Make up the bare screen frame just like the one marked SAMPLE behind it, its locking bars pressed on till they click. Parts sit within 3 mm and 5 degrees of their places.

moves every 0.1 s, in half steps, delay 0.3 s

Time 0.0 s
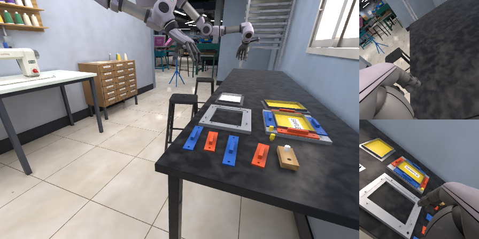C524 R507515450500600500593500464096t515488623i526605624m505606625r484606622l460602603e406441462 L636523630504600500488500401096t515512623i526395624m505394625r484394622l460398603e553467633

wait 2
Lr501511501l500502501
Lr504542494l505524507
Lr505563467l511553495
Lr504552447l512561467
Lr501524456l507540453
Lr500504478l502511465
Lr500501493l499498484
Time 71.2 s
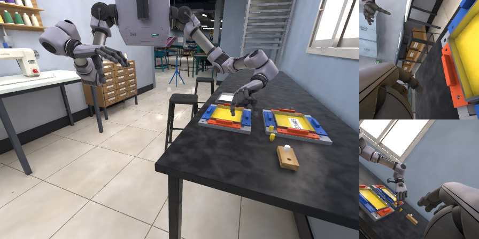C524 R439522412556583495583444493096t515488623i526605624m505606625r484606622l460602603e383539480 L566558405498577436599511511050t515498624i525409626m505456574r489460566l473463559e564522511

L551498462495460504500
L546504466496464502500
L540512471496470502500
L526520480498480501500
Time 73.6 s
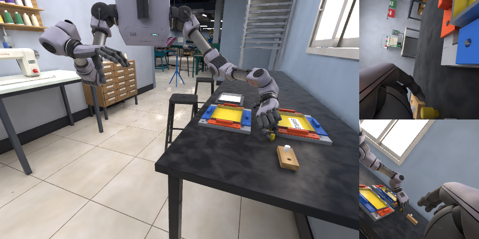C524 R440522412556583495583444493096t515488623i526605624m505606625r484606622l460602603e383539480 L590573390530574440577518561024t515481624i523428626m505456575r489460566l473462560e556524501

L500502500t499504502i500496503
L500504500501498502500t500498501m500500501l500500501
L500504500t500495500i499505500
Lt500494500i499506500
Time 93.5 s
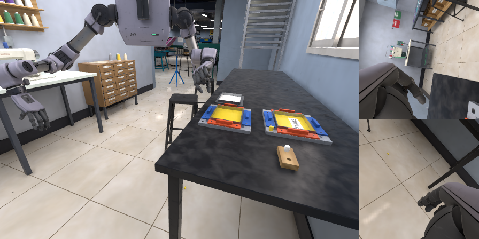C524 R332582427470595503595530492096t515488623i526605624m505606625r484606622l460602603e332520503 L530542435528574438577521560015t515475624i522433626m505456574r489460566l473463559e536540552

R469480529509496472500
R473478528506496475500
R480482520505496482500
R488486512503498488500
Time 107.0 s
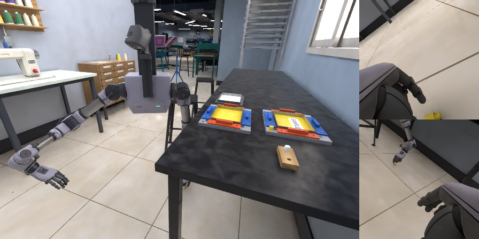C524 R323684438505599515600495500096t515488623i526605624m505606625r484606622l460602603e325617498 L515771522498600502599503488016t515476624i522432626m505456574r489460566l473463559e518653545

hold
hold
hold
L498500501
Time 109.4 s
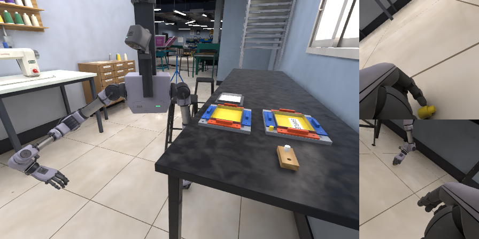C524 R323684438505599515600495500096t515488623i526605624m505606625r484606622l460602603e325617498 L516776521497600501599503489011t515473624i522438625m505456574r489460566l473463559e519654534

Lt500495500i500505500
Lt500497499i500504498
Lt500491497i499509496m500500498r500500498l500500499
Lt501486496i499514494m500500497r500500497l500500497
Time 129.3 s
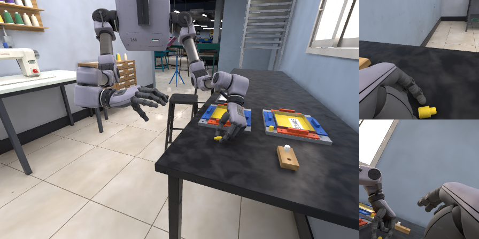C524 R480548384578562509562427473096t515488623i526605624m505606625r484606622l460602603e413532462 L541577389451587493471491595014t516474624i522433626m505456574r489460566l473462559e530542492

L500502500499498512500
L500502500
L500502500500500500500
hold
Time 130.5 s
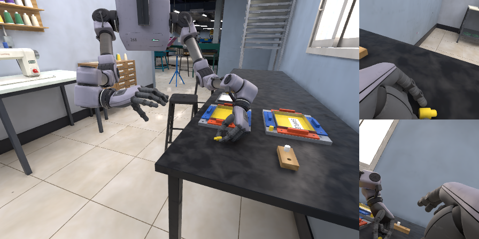C524 R480547384578562509562427473096t515488623i526605624m505606625r484606622l460602603e413532462 L541577388435576491472486595008t515470624i522438626m505456574r489460566l473462559e537539493

L499500503t500496499i500505498
L498484501t500490497i499510496m500500497r500500497l500500498
L498464501t501486495i499515493
L502448499t501490497i499510496m500500497r500500497l500500497
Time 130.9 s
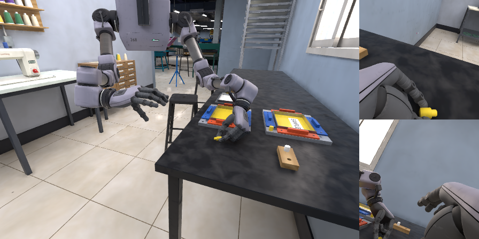C524 R480548384578562509562427473096t515488623i526605624m505606625r484606622l460602603e413532462 L542577389435576492472487595004t515468625i521442627m505456574r489460566l473462559e537539493

L502446499t502494498i499505498m500500497r500500497
L500456500t503494498m500500497r500500497l500500498
L500472500m500500497l500500498
L500486500m500500497r500499498l500499498
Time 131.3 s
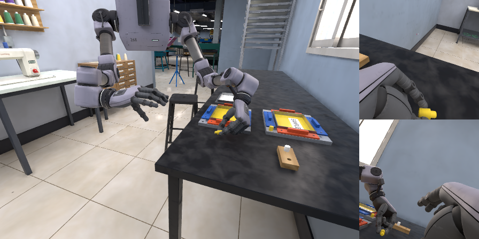C524 R480548384578562509562427473096t515488623i526605624m505606625r484606622l460602603e413532462 L541571389435576492472487595003t513468624i521443625m505456571r489460563l473462557e538539493

Lt502494499m500500497r500499498l500499498
hold
hold
L497498503497504493500
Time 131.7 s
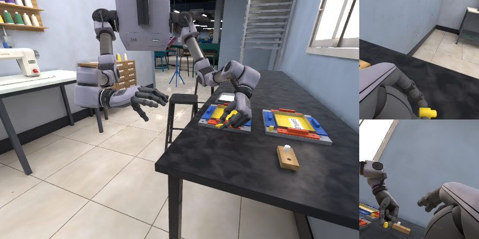C524 R480548384578562509562427473096t515488623i526605624m505606625r484606622l460602603e413532462 L542564389435576492472487595003t515468624i521442625m505456567r489459560l473462554e540538493

L494496511492508486500
L489494520488512479500
L487496525486514473500
L485496524484516470500
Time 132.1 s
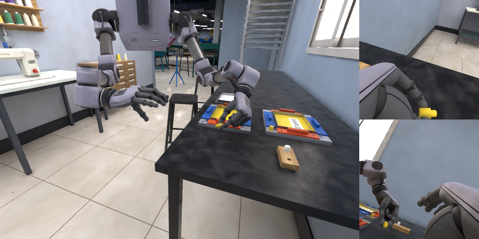C524 R480548384578562509562427473096t515488623i526605624m505606625r484606622l460602603e413532462 L541564389438578492473489596004t515468624i521442625m505456565r488459559l473461553e539538493

L485496524484516470500
L487496525484516470500
L487498525485516472500
L486498526484516470500
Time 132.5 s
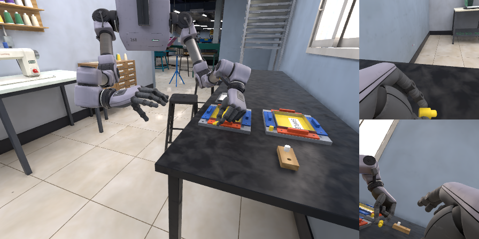C524 R480548384578562509562427473096t515488623i526605624m505606625r484606622l460602603e413532462 L539563394454588488483504598004t515468624i521442625m505456565r488459559l473461553e537542499

L486496526484516470500
L488496527484516470500
L488498527483516473500
L487498525483516473500
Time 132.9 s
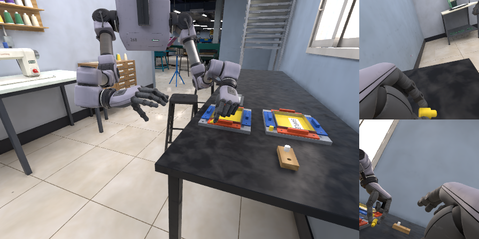C524 R480548384578562509562427473096t515488623i526605624m505606625r484606622l460602603e413532462 L537562400473595482497518598004t515468624i521442625m505456565r488459559l473461553e533547506

L486500526484516470500
L486500526484516470500
L486500528484516470500
L488498527484516470500
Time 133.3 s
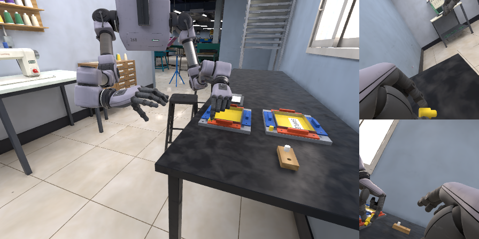C524 R480548384578562509562427473096t515488623i526605624m505606625r484606622l460602603e413532462 L535562405491596473513528595004t515468624i521442625m505456565r488459559l473461553e529550514

L488498527485516472500
L487500525485516472500
L488500527484516470500
L486502528484516470500
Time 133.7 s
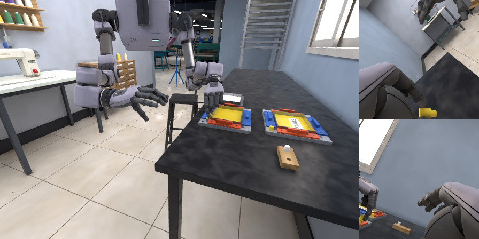C524 R480548384578562509562427473096t515488623i526605624m505606625r484606622l460602603e413532462 L533561410507593463529533590004t515468624i521442625m505456565r488459559l473461553e523553522

L488502527484516470500
L488502527482516471500
L488502527482516471500
L488508527484516470500
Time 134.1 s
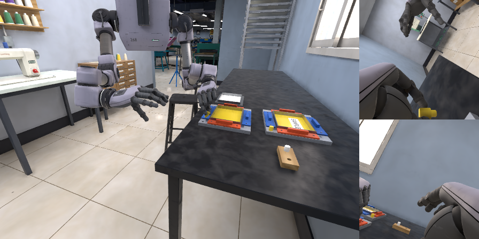C524 R480548384578562509562427473096t515488623i526605624m505606625r484606622l460602603e413532462 L531561415521585451547535581004t515468624i521442625m505456565r488459559l473461553e517555531

L490510526485516472500
L491516524486514473500
L494520520487512477500
L495526513492508486500
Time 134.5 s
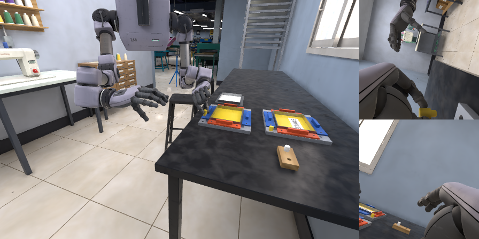C524 R480548384578562509562427473096t515488623i526605624m505606625r484606622l460602603e413532462 L528561421534570437565531569004t515468624i521442625m505456565r488459559l473461553e512555541

L498528505
L498520501
L500506500500500500500
L500500500
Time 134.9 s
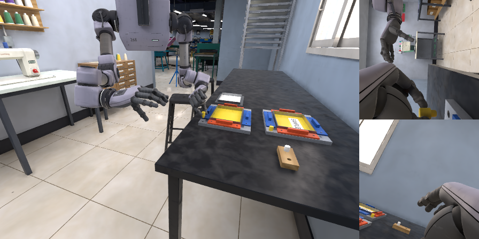C524 R480548384578562509562427473096t515488623i526605624m505606625r484606622l460602603e413532462 L527566424538560430574526562004t515468624i521442625m505456565r488459559l473461553e510554549

hold
L500500500502500499500
L499502498511500500500
L501504497519500498500
L501504497515500500500
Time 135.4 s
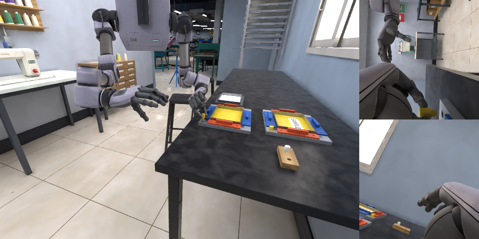C524 R480548384578562509562427473096t515488623i526605624m505606625r484606622l460602603e413532462 L527567424538560430574526562004t515468624i521442625m505456565r488459559l473461553e510553550

L500506500
hold
hold
hold
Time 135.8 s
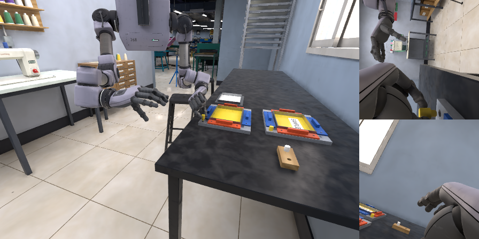C524 R480548384578562509562427473096t515488623i526605624m505606625r484606622l460602603e413532462 L527568424538566436574519564004t515468624i521442625m505456565r488459559l473461553e509554546

hold
Lt502493498r500499499l500499499
L499502498
L499504498
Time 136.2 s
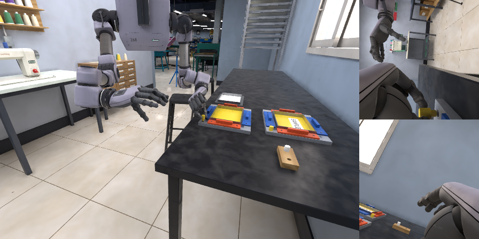C524 R480548384578562509562427473096t515488623i526605624m505606625r484606622l460602603e413532462 L527569424538566436574519564004t515468624i521442625m505456565r488459559l473461553e509554546

L500506500
L500506500
L500506500
L500506500
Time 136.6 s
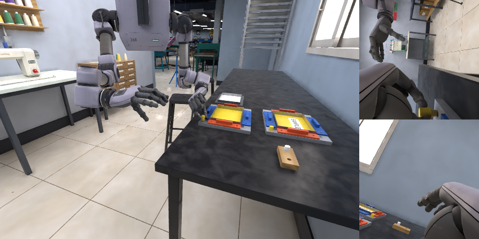C524 R480548384578562509562427473096t515488623i526605624m505606625r484606622l460602603e413532462 L527569424538566436574519564003t515468624i521442626m505456565r488458558l472461552e509554546

L500508500
L500508500
L500506500
hold
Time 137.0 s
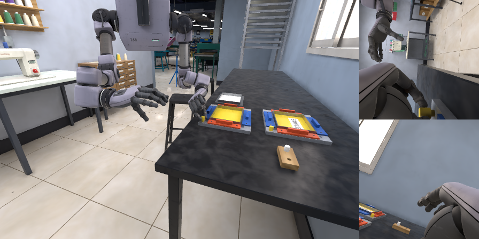C524 R480548384578562509562427473096t515488623i526605624m505606625r484606622l460602603e413532462 L527571424538566436574519564003t515468624i521442626m505456565r488458558l472461552e509554546

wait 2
Lt501497499i500503499
Lt499500500i500501500
Lt500501500i500499500
hold
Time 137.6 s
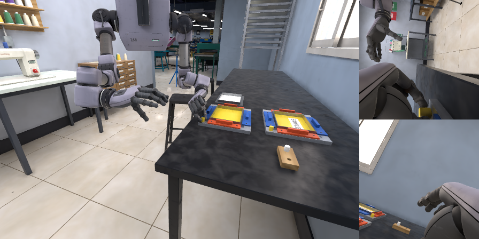C524 R480548384578562509562427473096t515488623i526605624m505606625r484606622l460602603e413532462 L527572424538566436574519564003t515468624i521442626m505456565r488458558l472461552e509554546

Lt501501500i500499500
Lt500501500i500499500
Lt500505500i500495500
Lt500506500i501493500m500500504r500501504l500501503
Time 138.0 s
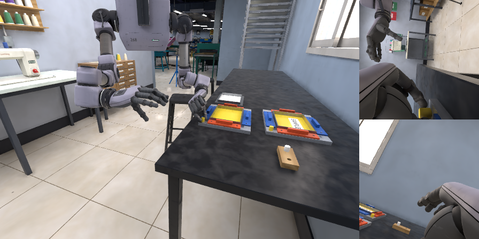C524 R480548384578562509562427473096t515488623i526605624m505606625r484606622l460602603e413532462 L527572424538566436574519564005t515469624i521441626m505456565r488458558l472461552e509554546

Lt500504500m500500506r500501505l500501505
Lt500501500m500500506r500501506
Lm500500505r500501505l500501504
hold
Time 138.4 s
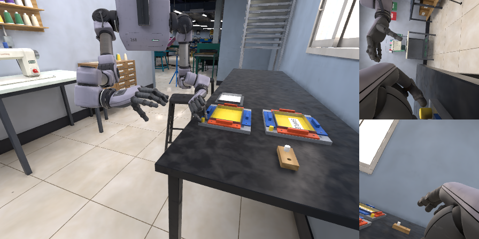C524 R480548384578562509562427473096t515488623i526605624m505606625r484606622l460602603e413532462 L527572424538566436574519564012t515473624i522437626m505456566r488458558l472461553e509554546

Lm500500502l500501502
L500496500
L500484500
L500468500
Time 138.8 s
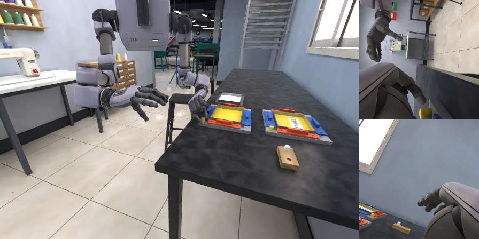C524 R480548384578562509562427473096t515488623i526605624m505606625r484606622l460602603e413532462 L527572424538566436574519564014t515474624i522433626m505457573r489460565l473462558e509554546

L500450500
L502436499
L502422499
L500412500
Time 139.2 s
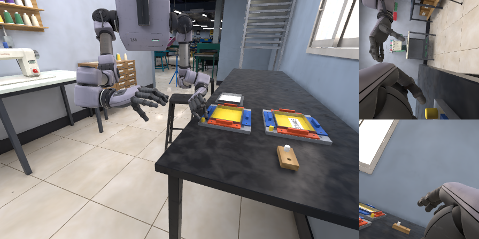C524 R480548384578562509562427473096t515488623i526605624m505606625r484606622l460602603e413532462 L527568424538566436574519564014t515474624i522433626m505456574r489460566l473463559e509554546

L500412500
L499422498
L502438499
L500456500
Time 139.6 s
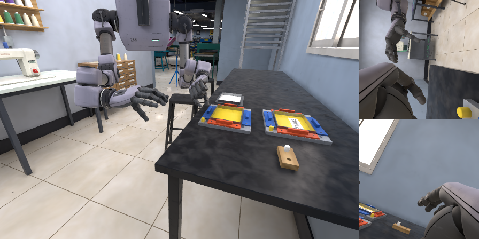C524 R480548384578562509562427473096t515488623i526605624m505606625r484606622l460602603e413532462 L527552424538566436574519564014t515474624i522433626m505456574r489460566l473463559e511555541

L500474500
hold
hold
hold
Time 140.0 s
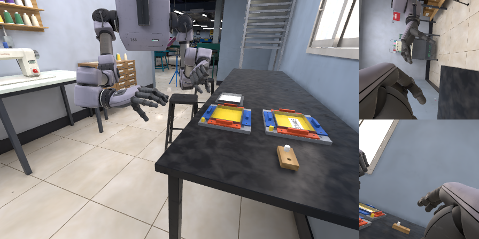C524 R480548384578562509562427473096t515488623i526605624m505606625r484606622l460602603e413532462 L527539424538566436574519564014t515474624i522433626m505456574r489460566l473463559e513555533

hold
L500500500
hold
hold
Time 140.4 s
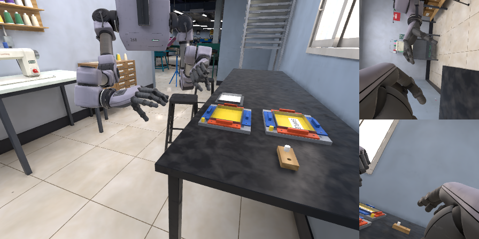C524 R480548384578562509562427473096t515488623i526605624m505606625r484606622l460602603e413532462 L527537424538566436574519564014t515474624i522433626m505456574r489460566l473463559e513555532

hold
hold
hold
hold
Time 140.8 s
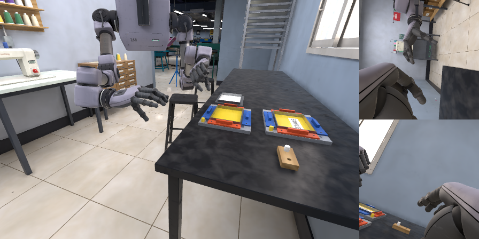C524 R480548384578562509562427473096t515488623i526605624m505606625r484606622l460602603e413532462 L527537424538567436574519564014t515474624i522433626m505456574r489460566l473463559e513555532

hold
